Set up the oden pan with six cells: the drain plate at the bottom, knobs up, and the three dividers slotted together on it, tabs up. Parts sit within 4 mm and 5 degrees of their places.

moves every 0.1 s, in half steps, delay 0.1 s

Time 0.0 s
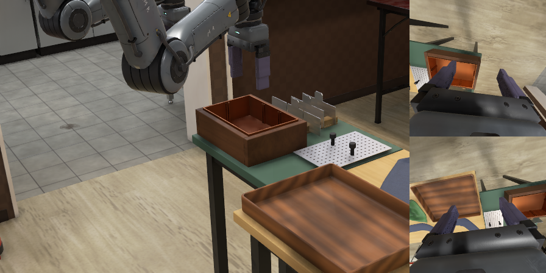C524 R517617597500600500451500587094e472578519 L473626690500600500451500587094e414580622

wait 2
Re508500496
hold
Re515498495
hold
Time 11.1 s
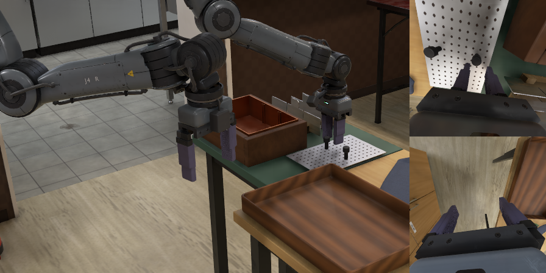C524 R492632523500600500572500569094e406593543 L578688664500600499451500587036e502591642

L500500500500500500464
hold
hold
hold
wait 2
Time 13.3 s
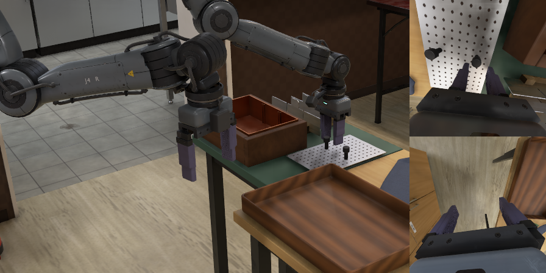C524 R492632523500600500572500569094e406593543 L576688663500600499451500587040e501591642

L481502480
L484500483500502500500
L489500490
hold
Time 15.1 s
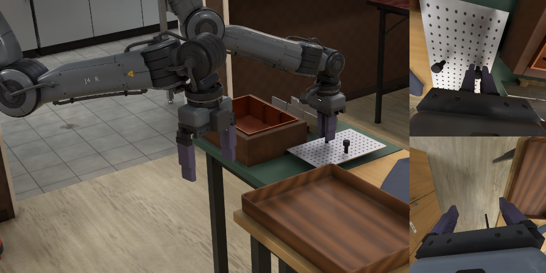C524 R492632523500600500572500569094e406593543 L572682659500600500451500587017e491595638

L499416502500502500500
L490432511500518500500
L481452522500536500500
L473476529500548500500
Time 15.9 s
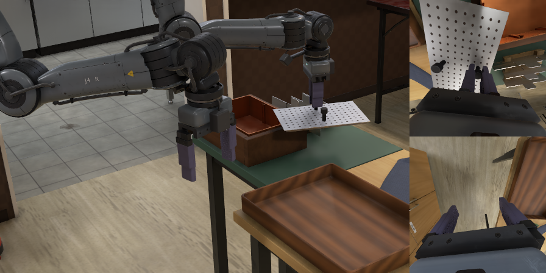C524 R492632523500600500572500569094e406593543 L565661666500600500496500600017e478599644

L470500534500556500500
L471500533498556499500
L472498531498554499500
L472498531499554502500
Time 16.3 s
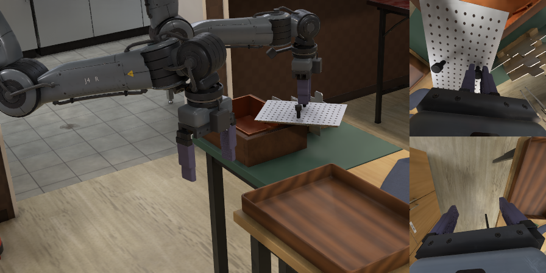C524 R492632523500600500572500569094e406593543 L558662674500600500539500592017e473600645

L471500533499556502500
L471498533500554500500
L473498529500550500500
L478500523500540500500
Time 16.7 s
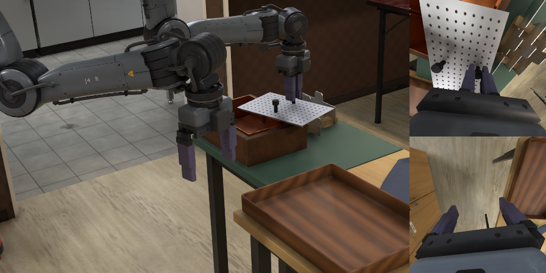C524 R492632523500600500572500569094e406593543 L552661681500600500574500567017e469600644

L486500515500526500500
L495498506499512502500
hold
hold
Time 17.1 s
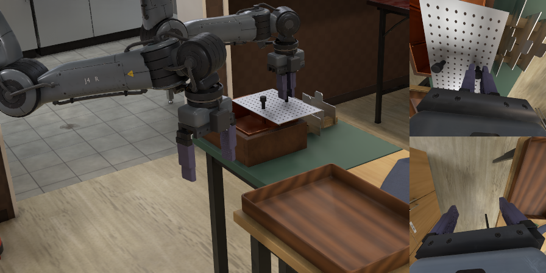C524 R492632523500600500572500569094e406593543 L548662684500600500587500549017e468600644

hold
L489498504499500497500
L476496508497500492500
L458494513495498487500
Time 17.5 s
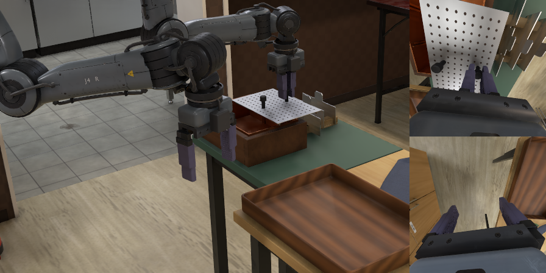C524 R492632523500600500572500569094e406593543 L548661685501600500587500549017e468600643

L444492519493498483500
L436492522491500482500
L437496520493500483500
L454518513494498488500
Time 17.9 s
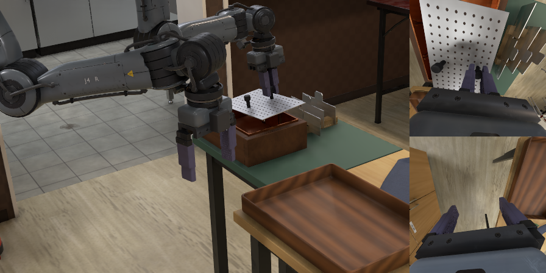C524 R492632523500600500572500569094e406593543 L538660688511599495586492550017e466599629

L474540507496498494500
L488550506
L496552505
L500548500502500505500
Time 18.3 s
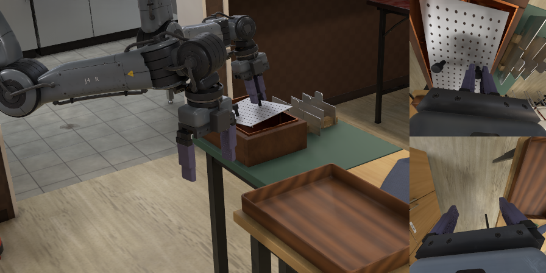C524 R492632523500600500572500569094e406593543 L529666690520598492585487551017e467599625

L503540499505502509500e470506534
L504532500506502516500e471504542
L505526498508500520500e475504552
L505522498508500520500
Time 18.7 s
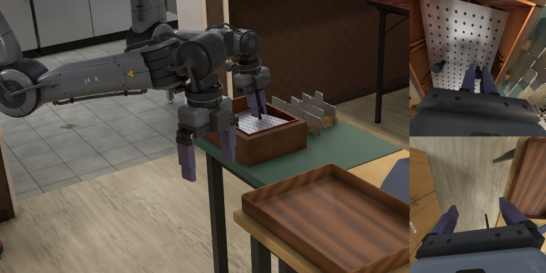C524 R492632523500600500572500569094e406593543 L529676691515599494586490550017e460600633

L502520496506502519500
L502516496503502512500
L503514499502500505500
hold
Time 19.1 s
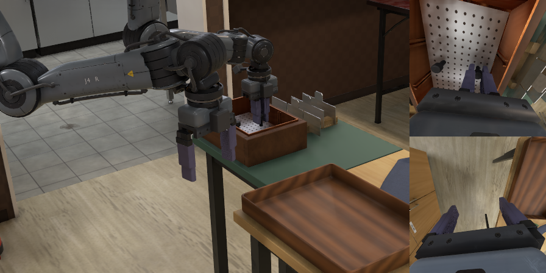C524 R492632523500600500572500569094e406593543 L530682690500600500587500549017e458600643

L500502500
hold
hold
L500502500500500500513
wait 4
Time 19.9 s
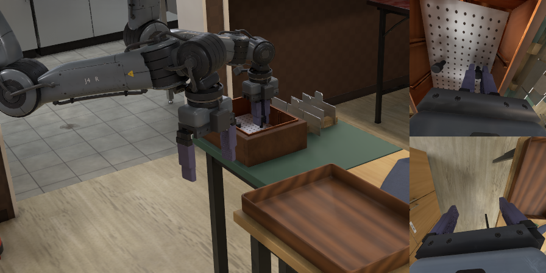C524 R492632523500600500572500569094e406593543 L530683690499600500587501549022e458600644

hold
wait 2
L500488500
L500472500
L500450500
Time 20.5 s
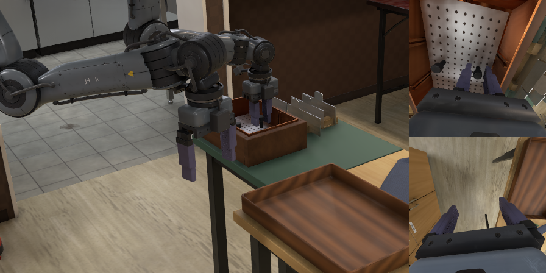C524 R492632523500600500572500569094e406593543 L530682690499600500587501549030e458600644

L505434503499500497497
L530444517
L555464533
L575478547
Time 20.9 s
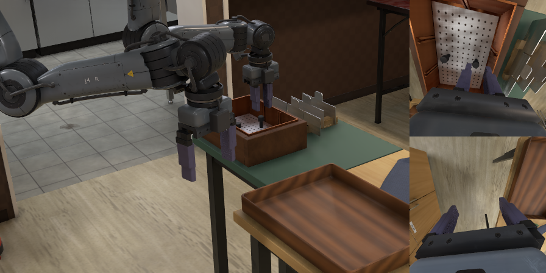C524 R492632522500600500572500569094e406593543 L532670691500600500587500549030e459600641

L582490551
L578496546
L569498540
L549498528
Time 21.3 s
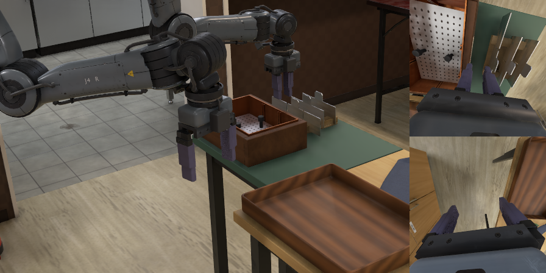C524 R492632523500600500572500569094e406593543 L548667701500600500587500549027e475599653

L529498518
L512500508
hold
hold
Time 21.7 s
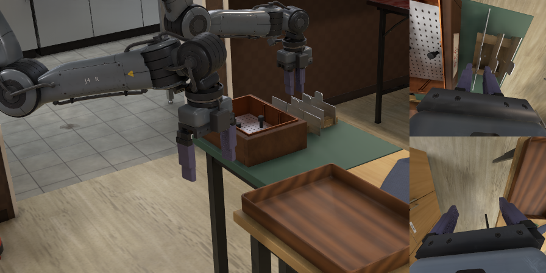C524 R492632523500600500572500569094e406593543 L557667707500600500587500549027e483596658

hold
hold
L499512502
L501524503
